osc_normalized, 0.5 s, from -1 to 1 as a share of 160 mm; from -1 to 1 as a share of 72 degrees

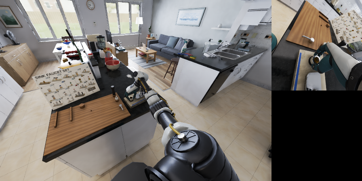R 527 -430 60, 0 0 -100, 51 86 0, 29, tips 15 23 124, 23 67 125, 6 69 125, -10 43 56, -22 41 51. Base. Head -42 38. Camera 58 -63 624, 58 -52 -63, -67 -74 0

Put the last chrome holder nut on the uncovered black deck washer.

[0.012, -0.006, 0.000, -0.005, 0.000, -0.335, 0.70, -0.001, 0.021, -0.008, -0.002, -0.007, -0.006, 0.002, -0.007, -0.003, 0.000, 0.000, 0.000, -0.003, 0.006, 0.000, 0.000, 0.000, 0.000, 0.000, 0.000]
